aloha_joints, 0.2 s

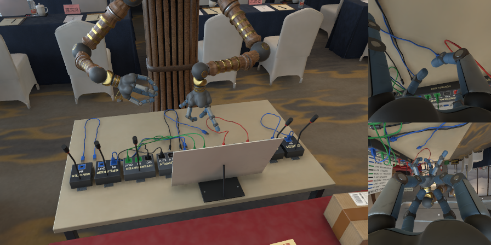R joints 94 48 -100 115 107 -69 -108, 528 -198 223, 10 90 -42, -59 40 70, 37, tips 0 -28 179, 29 0 179, 0 29 179, -29 0 179. L joints 33 56 -94 103 56 -94 10, 590 29 81, 0 0 -100, -50 87 0, 20, tips 0 20 162, 142 0 161, 0 -20 161, -144 0 160. Torso joints 384. Base. Camera 1774 -275 965, -79 15 -60, 19 98 0
[0.575, 0.984, -1.643, 1.799, 0.980, -1.635, 0.173, 0.10, 0.000, 0.020, 0.162, 0.142, 0.000, 0.161, 0.000, -0.020, 0.161, -0.144, 0.000, 0.160, 1.634, 0.840, -1.747, 1.999, 1.862, -1.212, -1.887, 0.19, 0.000, -0.028, 0.179, 0.029, 0.000, 0.179, 0.000, 0.029, 0.179, -0.029, 0.000, 0.179, 0.384, 0.000, 0.000, 0.000]

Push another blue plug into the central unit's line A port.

[0.556, 0.935, -1.675, 1.795, 0.926, -1.620, 0.290, 0.06, 0.000, 0.017, 0.160, 0.144, 0.000, 0.159, 0.000, -0.017, 0.159, -0.144, 0.000, 0.159, 1.633, 0.840, -1.747, 1.998, 1.862, -1.211, -1.886, 0.19, 0.000, -0.029, 0.178, 0.029, 0.000, 0.178, 0.000, 0.029, 0.179, -0.028, 0.000, 0.179, 0.384, 0.000, 0.000, 0.000]
